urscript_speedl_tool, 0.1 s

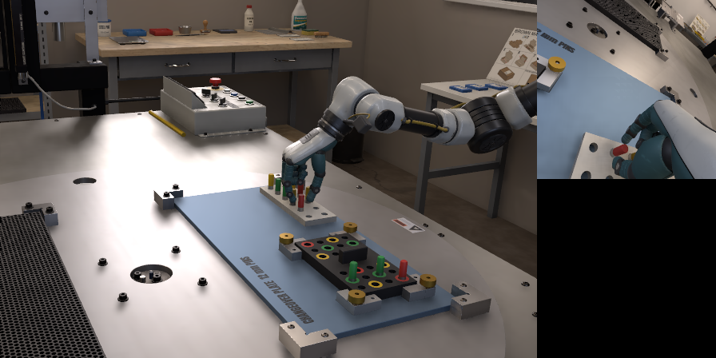R 84 479 1270, 0 100 0, -98 0 -20, 9, tips 15 30 125, 15 65 126, 7 43 74, -10 40 66, -22 39 60. Base. Camera 533, 1 33 94, 100 -4 0

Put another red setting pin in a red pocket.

speedl(in_tool([0.000, 0.000, 0.000, 0.00, 0.00, 0.00]), a=5)
rq_move(245)
set_thumb([0.001, 0.049, 0.000])
set_index([0.011, -0.056, -0.001])
set_middle([0.000, 0.000, 0.000])
set_ring([0.000, 0.000, 0.000])
set_little([0.000, 0.000, 0.000])
set_base([0.000, 0.000, 0.00])
